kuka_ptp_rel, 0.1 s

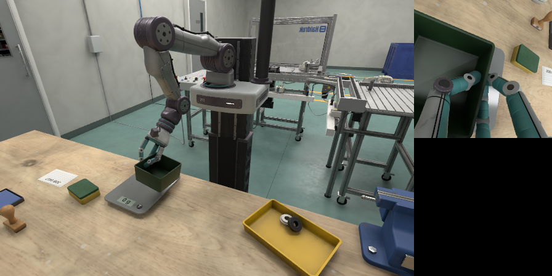R joints 15 66 139 -71 84, 429 -95 993, 70 -18 -70, -18 -98 7, 0, tips 0 -10 121, 1 1 121, -5 3 119. Torso joints 828. Camera 879 370 1382, -80 -41 -44, -45 89 -2

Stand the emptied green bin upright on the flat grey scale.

PTP_REL {A1 2.96, A2 1.17, A3 -1.01, A4 0.21, A5 2.13}
GRIP(26.1)
